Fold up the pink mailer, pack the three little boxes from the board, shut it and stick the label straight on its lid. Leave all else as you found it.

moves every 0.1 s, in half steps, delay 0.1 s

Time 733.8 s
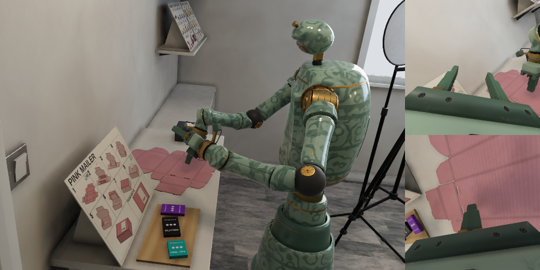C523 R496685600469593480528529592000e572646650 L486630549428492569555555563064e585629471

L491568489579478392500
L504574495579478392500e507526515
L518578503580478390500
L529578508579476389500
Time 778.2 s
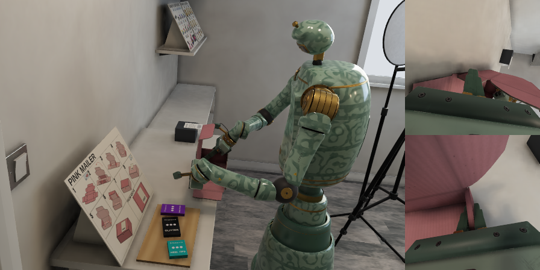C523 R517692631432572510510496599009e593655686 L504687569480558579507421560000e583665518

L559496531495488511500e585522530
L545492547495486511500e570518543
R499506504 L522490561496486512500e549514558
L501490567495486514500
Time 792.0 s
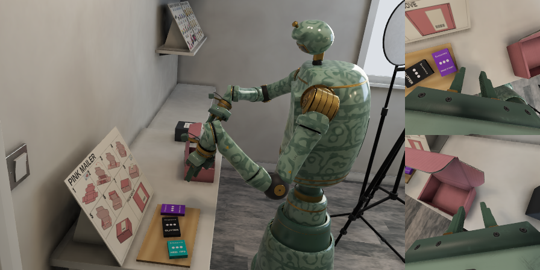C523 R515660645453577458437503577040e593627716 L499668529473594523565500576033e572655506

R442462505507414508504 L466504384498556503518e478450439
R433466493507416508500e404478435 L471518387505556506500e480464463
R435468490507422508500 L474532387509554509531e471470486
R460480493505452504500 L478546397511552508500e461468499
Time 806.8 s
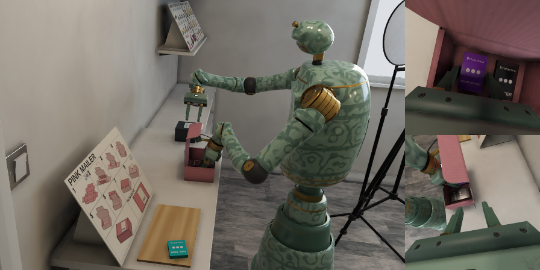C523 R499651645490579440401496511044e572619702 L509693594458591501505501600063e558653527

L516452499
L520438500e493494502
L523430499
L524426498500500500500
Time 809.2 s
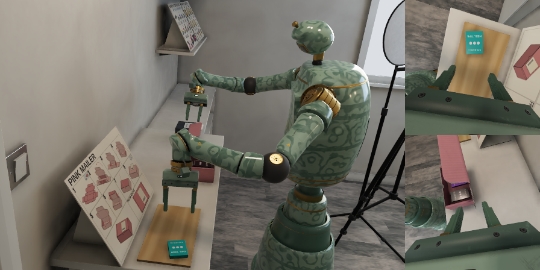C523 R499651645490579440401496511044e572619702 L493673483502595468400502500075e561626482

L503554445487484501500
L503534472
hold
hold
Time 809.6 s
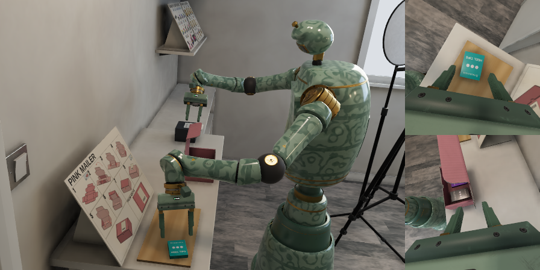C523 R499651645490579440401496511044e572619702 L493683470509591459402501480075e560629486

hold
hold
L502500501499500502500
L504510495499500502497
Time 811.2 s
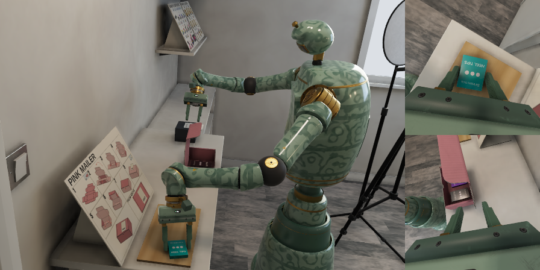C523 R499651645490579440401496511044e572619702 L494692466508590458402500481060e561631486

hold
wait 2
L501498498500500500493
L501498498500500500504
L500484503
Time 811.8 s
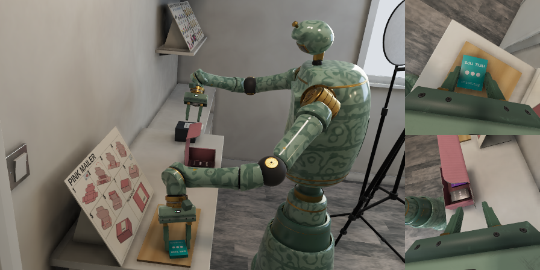C523 R499651645490579440401496511044e572619702 L494692466508590458402500481054e561631486

L499460509
L498440513
L498434513
L497448510
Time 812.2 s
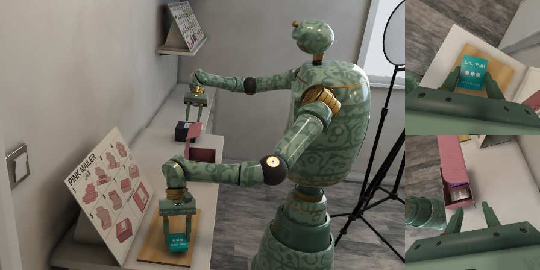C523 R499651645490579440401496511044e572619702 L494684468508590458402500481054e561629484

hold
L500494503
hold
hold
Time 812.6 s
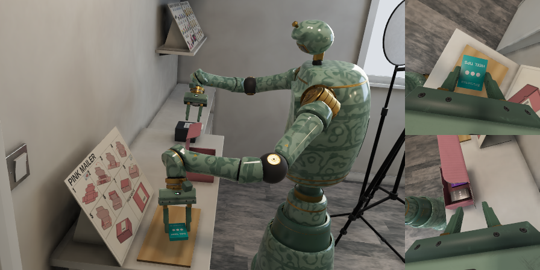C523 R499651645490579440401496511044e572619702 L494678469508590458402500481054e561627484

hold
L507466538503504500500
L513438577507512500500
L513448608520536500500
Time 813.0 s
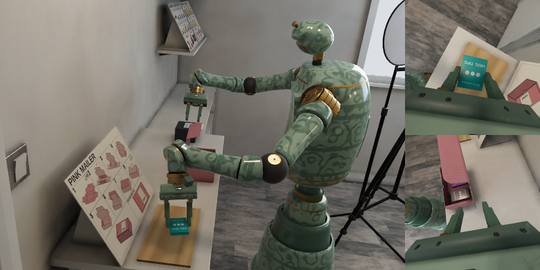C523 R499651645490579440401496511044e572619702 L494673475507591459401500484054e561627483

L510476626532558496500
L510492636535570493500
L511494637532574494500
L517496639525574493500e490528527
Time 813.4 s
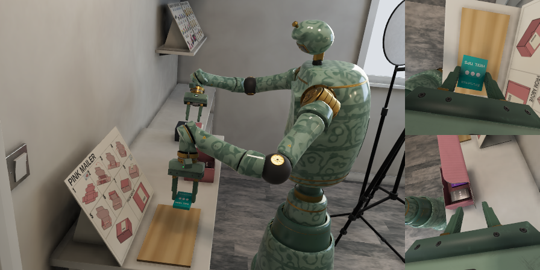C523 R499651645490579440401496511044e572619702 L497668501496597478404502527054e563626482

L523496638518574493500e483532537
L529496637507574498500e479530542
L535496635499574504500e480530545
L542496629495570511500e483532547
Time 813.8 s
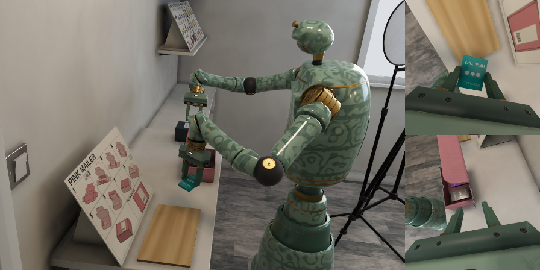C523 R499651645490579440401496511044e572619702 L502668530490599490432500573054e560632489

L546496627494570515500e481526546
L550496625492568524500e487524542
L551496624495566531500e498538550
L547496626496558529500e499548569
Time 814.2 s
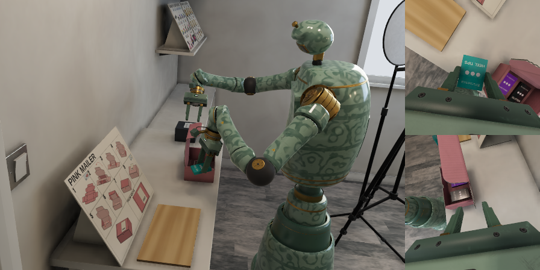C523 R499651645490579440401496511044e572619702 L512668558472596494478500597054e556638498

L537496626498546523500e493542584
L519496627498526513500e477526602
L506498631e458500613
L497498629e455482613
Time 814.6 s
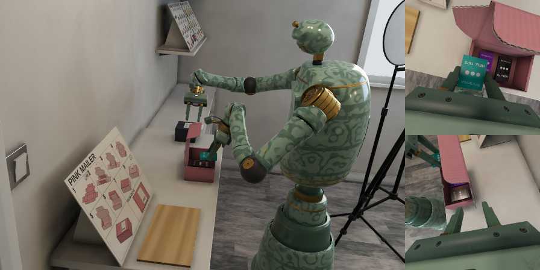C523 R499651645490579440401496511044e572619702 L518667585458591501505501600054e554646517

L494500624502500501500e471484610
L485512603
L477530575
L473548544
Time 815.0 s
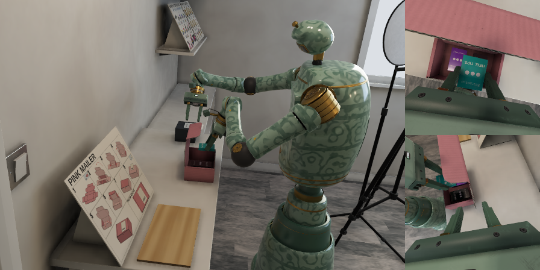C523 R499651645490579440401496511044e572619702 L515671611458591501505501600054e548644543

L472560522e513514512
L481570506e517518497
L490572500
L495558496
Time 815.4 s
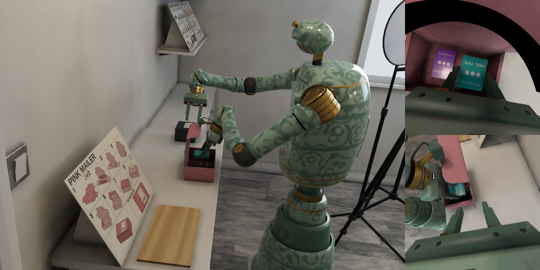C523 R499651645490579440401496511044e572619702 L511683614458591501506501600054e550646545

L496542495502500501510
L499524494
L501508496501500498504
hold
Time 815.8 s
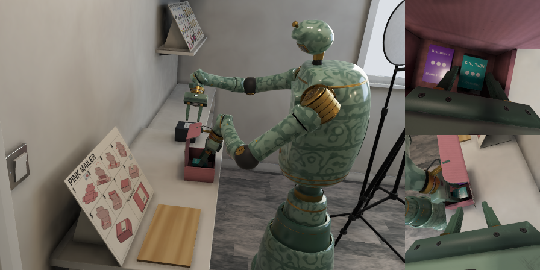C523 R499651645490579440401496511044e572619702 L510691614457590502506500600064e552648544

L501496498
L506476499
L513456499
L518446499
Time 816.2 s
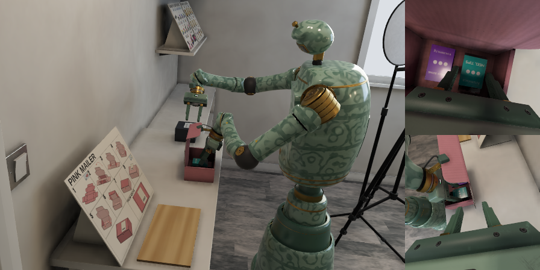C523 R499651645490579440401496511044e572619702 L512686614458591502506500600063e552648544

L523442499
L526436499e496496512
L526436492500502500500
L515448456500518503500
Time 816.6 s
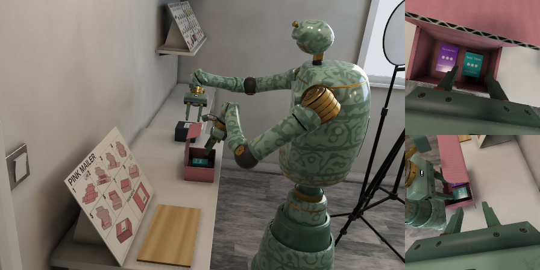C523 R499651645490579440401496511044e572619702 L516675614458591503506500600063e552647545

L498466417502534504500
L489474396505544504500
L486476393505546504500
L488476395506546505500
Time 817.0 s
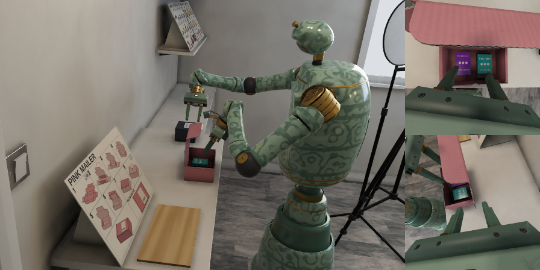C523 R499651645490579440401496511044e572619702 L516667597458589516531497595063e551646527

L489476396506546505500
L488476397505546506500
L485476405505548506497e552458392
L477474426505554506500e542460419
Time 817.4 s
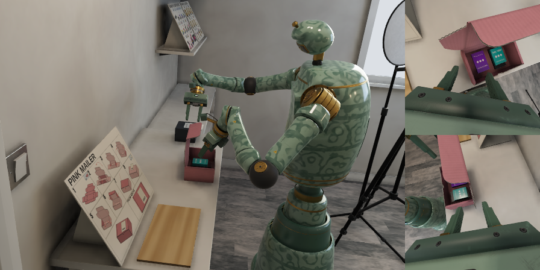C523 R499651645490579440401496511044e572619702 L513661573464586536566496575060e561638492

L465472450507560508491e521466451
L448472477509572509500e490480490
L435472497510580510493e459490529
L429472513510584510500e435492559
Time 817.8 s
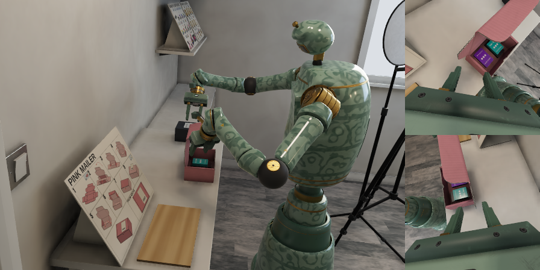C523 R499651645490579440401496511044e572619702 L503655567484582555594496533044e560633489

L435474517509580511500e427484573
L462482515507550508500e451486551
L489492505502518504500
hold
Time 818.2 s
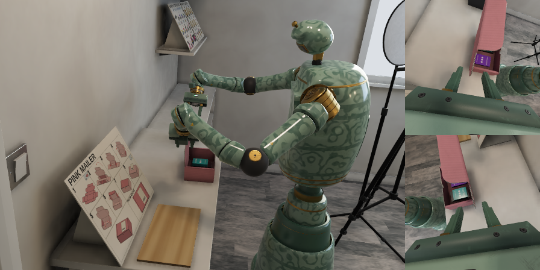C523 R499651645490579440401496511044e572619702 L493651569504578562600500495044e550630499

hold
R496528475500492497485 L504528522498500499483
R493554452498486493470 L504554542498502499470
R493560448498490493500 L504558545
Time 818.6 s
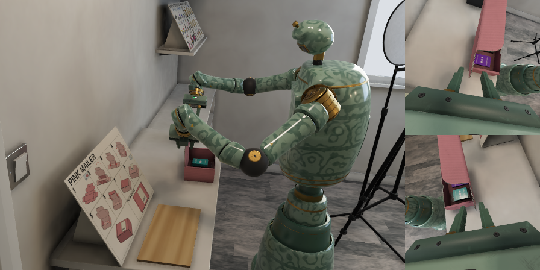C523 R498655642494579439400498507015e571620700 L494655572504579561600500494024e550631500

R497546460500496497495 L502544534500500500494
R501526478 L505522521
R500508493502500501492 L504508508500500500494
hold
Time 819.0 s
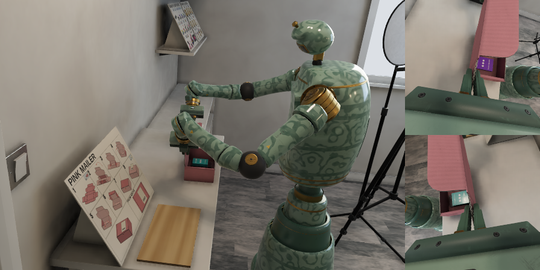C523 R497663635498579438400500504002e567624691 L494663578505579561600499493003e550636506

R503500500500506500500 L502500501500492500500
R506502499503538500500 L507500500500462500500
R512502497502572501500 L512500501499428502500e550530462
R521502495500590503500 L518502503500410503500e555536468
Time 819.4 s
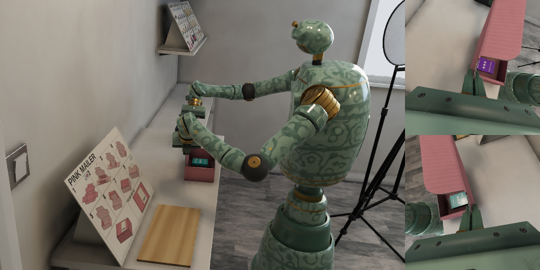C523 R498663635486579440403500523002e570625694 L495663578493579561599500512002e552638503

R520504493500592503500 L518502506500408503500e545534486
R517504490500590503500e529524514 L516502509500410503500e531536512
R515506489499590504500 L515504511502410504500e523546544
R512506487495590506500 L513504512504410505500e519556573
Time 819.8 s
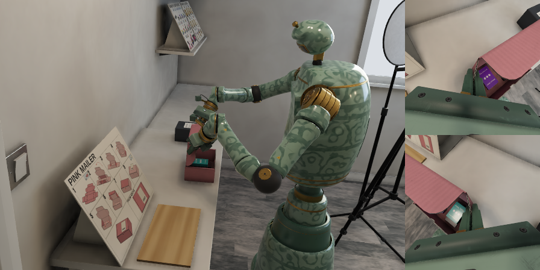C523 R501663633448577463440497580002e581630704 L498663579452577542569503572002e562646500

R511506485494588508500 L512504514505412506500e520562601
R507506483493590510500 L509504514509410509500e528562624
R506506485491582513500 L509504514512416511500e534550624
R513510489492550524500 L515508511511450523500e529526551
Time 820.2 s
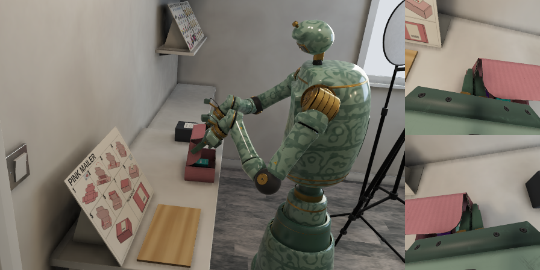C523 R504664630429571503503499600002e580641691 L501663582429570505508501600002e568659520

R519514494496516536500 L519512504507484535500e522508474
R522518496503498544500 L524516500501502543500e516494430
R524522498504492545500 L526520499499508546500
R526524499506492546500 L524522500499510546500
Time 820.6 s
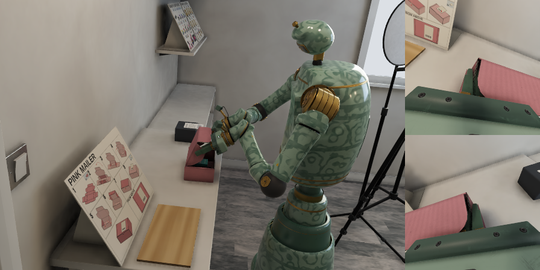C523 R507666630413548512515504599002e585649687 L505666582412548497495497600002e573661520

R523524499506492546500 L523522499499508546500
R518522499505494538500e520510510 L518520499499506539500
R514520498505494531500 L514518501498506530500
R508512499503496517500 L507512500500504517500
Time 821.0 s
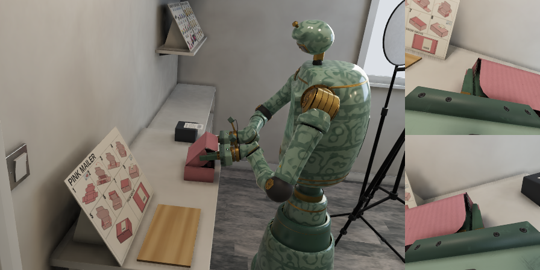C523 R512671630401514508508503600002e592651691 L509670582401514502502498600002e577660510

hold
hold
L502502501
L502502501501502498510
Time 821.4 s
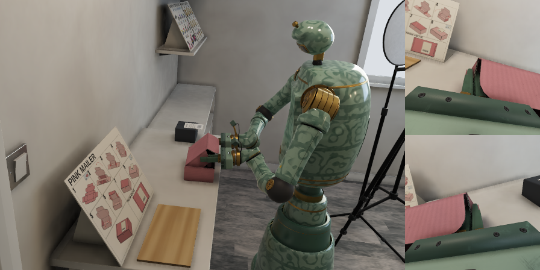C523 R512671630401511508508502600002e593652691 L509671582401512502502498600002e577660510

L502502501501502498507
L500498500501500498506
hold
R501502498
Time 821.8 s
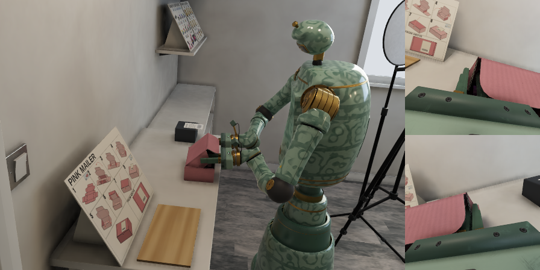C523 R512671630401511508508502600002e593652691 L510671582401512503503497600018e577660510

hold
L504498501
L527496500497500500500e508502496
L553494499e522506494
L566494498e533510492
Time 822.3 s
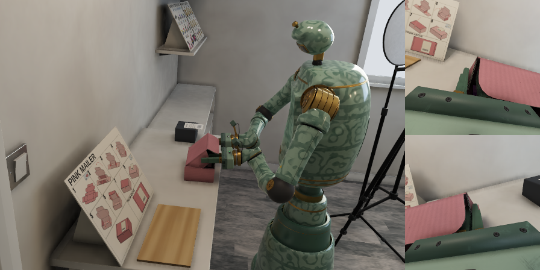C523 R512671629401511508508502600002e593652691 L512671582401512503503498600018e578660510

L561492498497506498505
L532486486487536488500
L503482472477566478508
L490478463471582472500e426330344
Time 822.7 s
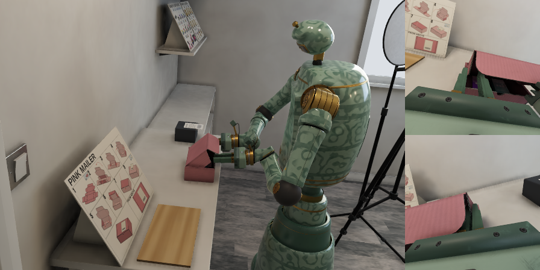C523 R512671629401511507508502600002e593652691 L523668580404520520521505598028e577651494

L490478466470582470508e442308366
L491476479474568468500
L491474489479554467500
L489474495482546467510
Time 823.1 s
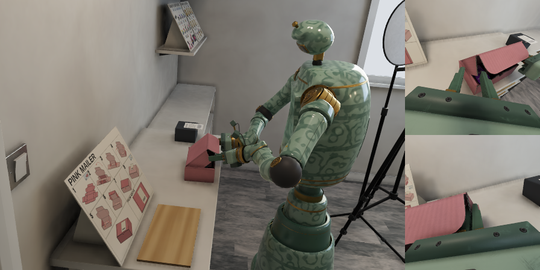C523 R512671629401512507508502600002e593652691 L521664575429543555565512575036e568623475

L488474499482540470500
L486470505486534472500
L485472507486532472500
L484472508484530471500
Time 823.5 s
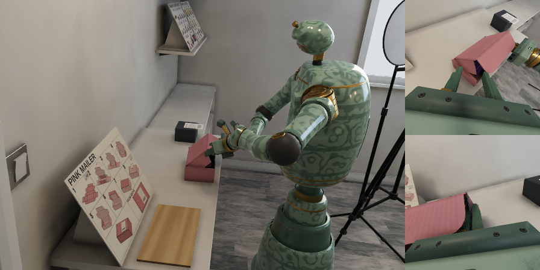C523 R512671629401511507508502600002e593652691 L519659575463566565587501549046e561602474

L483476513482532470511
L482480521478536466500
L482482529472540464515e422476579
L484492543462544465500e409478612
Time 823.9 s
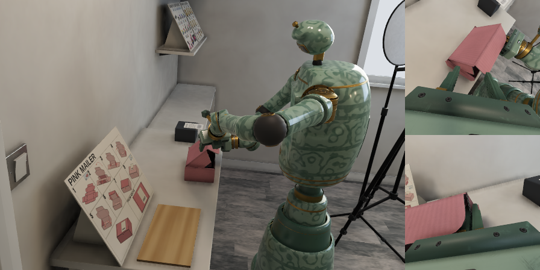C523 R512671629401511507508502600002e593652691 L516655578496580560595485527070e547593486

L483508557449544468515e399468659
L479518569443546473500
L478522571443544476500
L486526559453536480503
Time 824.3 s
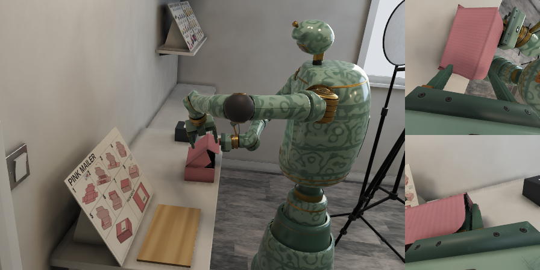C523 R512671629401512507508502600002e593652691 L513656588528592528595469505087e532589513

L499530542468524489500
L509538521482512497500e501534560
L514542505493504502500e501536513
L513534499
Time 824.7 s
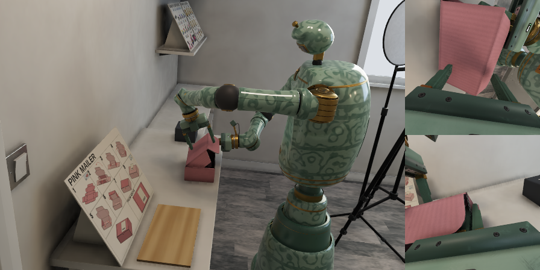C523 R512671629401511507507502600002e593652691 L512663598541591499591459496090e529593541

L507516500
R500502500
hold
hold
R500502500500500497510
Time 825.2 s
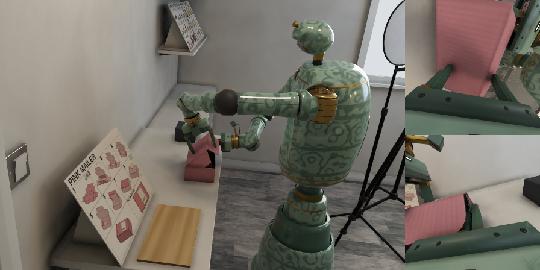C523 R512671629401511507507502600002e593652691 L514667597540592498592460496090e529596541

R500502500500500497507
hold
hold
R500498500500500500510
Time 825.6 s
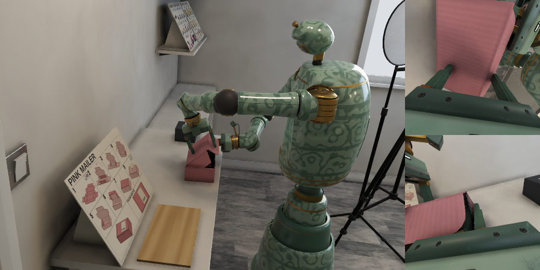C523 R512672629401512507507502600008e593652691 L514667598539592498592461496090e529596541

hold
hold
hold
R513496499
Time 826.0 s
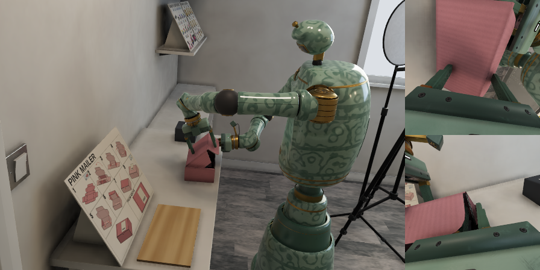C523 R512672629401511507507502600018e593652691 L514667598540592498592460495090e529596541

R540492499
R563490499501498498500
R570490496501496498500e531506518
R559490508e527498524
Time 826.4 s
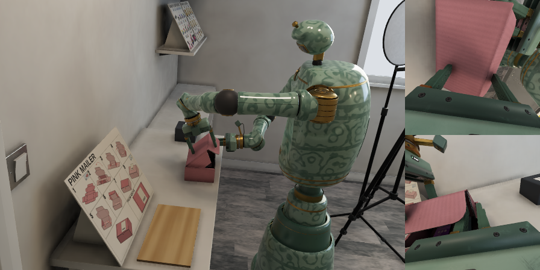C523 R520671629401512506507502600018e597653693 L514667598540592498592460495091e529596541

R534494535e525486538
R516498556e523474549 L501506498499498504493
R509498566e523468554 L502508497499498512500
R505500571517498500503e518460557 L502510497501498516492
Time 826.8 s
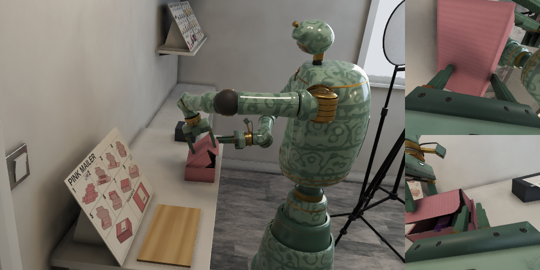C523 R528669637401512505505502600018e604649704 L514668598538593498593462496083e529595539

R503504584551496498500e513444564 L497510498501500516500
R501506597578494495500e510430564 L494510498499500514491
R499508603588492495500e512426561 L493508500501500513500
R497510602589492493504e516432553 L493508500500500510493
